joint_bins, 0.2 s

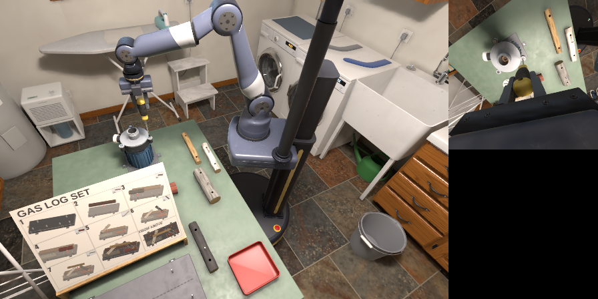R joints -11 30 73 0 77 -97, 531 92 1128, 0 1 -100, -95 -30 0, 31. Torso joints 572. Base. Camera 197 848 1724, 0 -68 -74, -100 -4 5

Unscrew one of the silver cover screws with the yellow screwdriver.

128 128 128 129 128 37 50 128 128 128 128
